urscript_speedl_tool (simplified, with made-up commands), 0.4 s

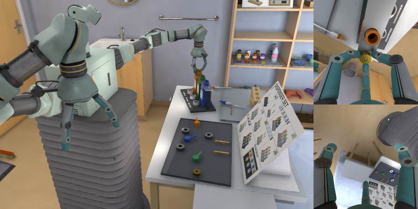R -198 362 561, 0 100 0, 30 0 95, 142, tips 0 -82 147, 71 41 147, -71 41 147. L 249 581 1567, 0 100 0, -63 0 -77, 32, tips 0 24 147, 21 -12 147, -21 -12 147. Base. Camera 1537, -1 47 88, 100 2 0

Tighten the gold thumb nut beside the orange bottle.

right: speedl(in_tool([0.000, 0.000, 0.000, 0.00, 0.00, 0.00]), a=5)
right: rq_move(0)
right: set_thumb([0.000, 0.000, 0.000])
right: set_index([0.000, 0.000, 0.000])
right: set_middle([0.000, 0.000, 0.000])
left: speedl(in_tool([0.000, 0.000, -0.014, 0.00, 0.00, -1.44]), a=5)
left: rq_move(196)
left: set_thumb([0.000, 0.000, 0.000])
left: set_index([0.000, 0.000, 0.000])
left: set_middle([0.000, 0.000, 0.000])
set_base([0.000, 0.000, 0.000])
